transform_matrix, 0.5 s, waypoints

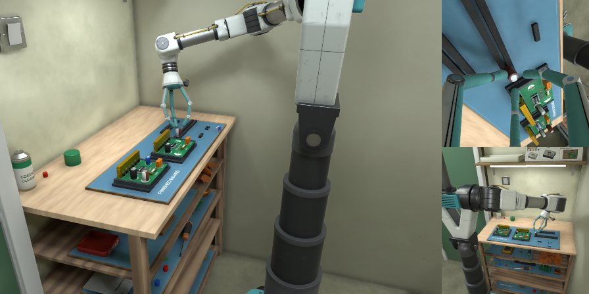R 509 -365 62, -28 38 -88, -53 70 47, 30, tips 0 -22 199, 19 10 199, -19 10 199. Base. Camera 17 828 567, 23 -88 -42, -96 -27 3
matrix: -0.800 -0.532 -0.278 0.509 -0.600 0.704 0.380 -0.365 -0.007 0.471 -0.882 0.062; gripper: 0.030; thumb: 0.000 -0.022 0.199; index: 0.019 0.010 0.199; middle: -0.019 0.010 0.199
base: 0.000 0.000 0.000

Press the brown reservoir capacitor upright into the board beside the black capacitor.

matrix: -0.805 -0.539 -0.250 0.509 -0.594 0.731 0.335 -0.365 0.003 0.418 -0.908 0.066; index: 0.019 0.011 0.199; middle: -0.018 0.010 0.199
